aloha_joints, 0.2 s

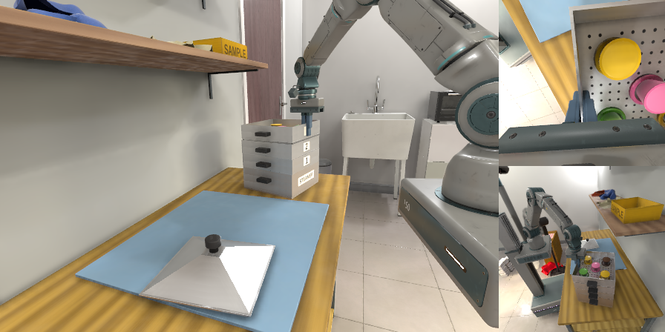R joints 48 38 -11 86 8 57 -124, 382 -474 224, -1 0 -100, 89 -46 0, 3. Torso joints 537. Camera 402 543 382, 18 -95 -27, -98 -18 -4
[0.840, 0.655, -0.197, 1.506, 0.132, 0.994, -2.162, 0.03, 0.537]

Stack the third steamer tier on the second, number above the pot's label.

[0.849, 0.647, -0.189, 1.530, 0.144, 0.957, -2.175, 0.00, 0.538]
